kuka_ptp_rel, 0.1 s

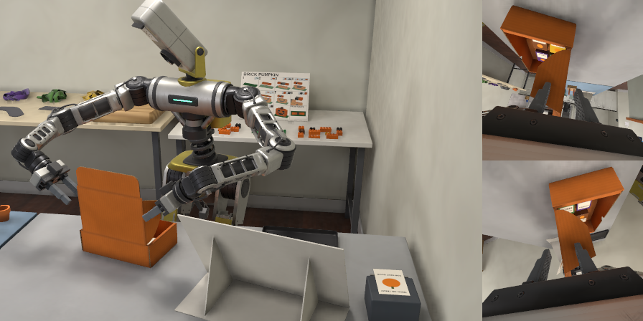R joints 66 44 -67 70 122 -73 -77, 531 -160 187, -2 79 -62, -100 -2 0, 46. L joints 67 43 -69 76 120 -66 -70, 528 124 187, 2 -79 -62, 100 2 1, 46. Torso joints 432. Base. Camera 1627 872 853, -86 -37 -36, -39 92 0

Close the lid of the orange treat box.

R: PTP_REL {A1 -0.05, A2 -0.50, A3 -0.26, A4 1.30, A5 -0.66, A6 1.17, A7 1.37}
R: GRIP(43.1)
L: PTP_REL {A1 0.72, A2 -0.54, A3 -1.37, A4 0.88, A5 0.02, A6 1.42, A7 1.06}
L: GRIP(42.9)
